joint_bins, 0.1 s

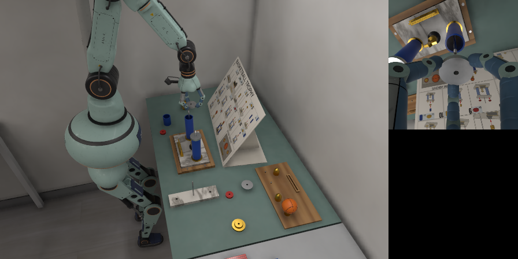R joints 8 6 133 1 34 -48, 321 -47 230, 1 0 -100, 78 63 0, 41, tips 0 -25 146, 27 16 147, -26 15 146. Torso joints 291. Base. Camera 134 -1077 1010, 14 73 -66, 97 -23 -4

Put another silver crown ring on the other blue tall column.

128 128 129 128 127 128 48 128 128 128 128 128 128 128 128 128 128 128 128 128
